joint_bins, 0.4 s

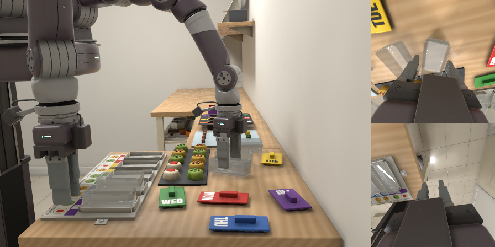R joints 47 35 42 113 0 -10 -48, 225 -368 109, 0 0 -100, 0 -100 0, 28. L joints -18 73 16 63 0 28 -7, 508 42 42, 0 0 -100, -43 -90 0, 69. Torso joints 911. Base. Camera 487 -948 330, -9 98 -18, 100 9 -4

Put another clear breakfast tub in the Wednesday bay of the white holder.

128 128 128 128 128 128 128 77 128 131 128 126 128 128 128 187 128 128 128 128
